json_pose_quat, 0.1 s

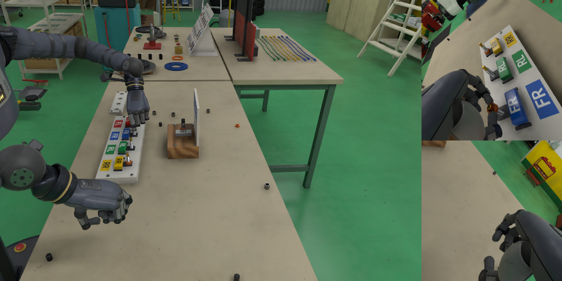R 399 -420 124, 6 1 -100, 96 26 6, 15, tips 17 26 106, 17 68 108, 7 44 74, -10 40 66, -21 39 59. L 470 94 50, 0 -6 -100, 1 100 -6, 5, tips 17 -32 106, 18 -60 109, 6 -45 63, -10 -43 56, -22 -41 51. Base. Camera 475 -925 621, 22 82 -52, 97 -24 3
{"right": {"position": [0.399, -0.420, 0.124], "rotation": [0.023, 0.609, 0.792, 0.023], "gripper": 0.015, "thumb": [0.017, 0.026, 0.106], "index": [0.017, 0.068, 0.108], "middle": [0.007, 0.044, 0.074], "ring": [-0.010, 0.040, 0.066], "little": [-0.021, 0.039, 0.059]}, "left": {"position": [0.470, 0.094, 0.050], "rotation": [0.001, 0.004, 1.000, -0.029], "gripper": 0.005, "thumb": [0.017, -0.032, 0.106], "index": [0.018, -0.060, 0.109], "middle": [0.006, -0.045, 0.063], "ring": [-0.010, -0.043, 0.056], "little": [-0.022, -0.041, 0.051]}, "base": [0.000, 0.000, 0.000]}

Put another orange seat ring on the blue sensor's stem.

{"right": {"gripper": 0.014, "thumb": [0.017, 0.025, 0.107], "index": [0.018, 0.067, 0.108], "middle": [0.007, 0.043, 0.073]}, "left": {"position": [0.470, 0.094, 0.036], "rotation": [0.002, 0.004, 1.000, -0.029], "gripper": 0.000, "thumb": [0.017, -0.035, 0.105], "index": [0.019, -0.054, 0.106], "ring": [-0.011, -0.042, 0.056], "little": [-0.021, -0.041, 0.052]}}
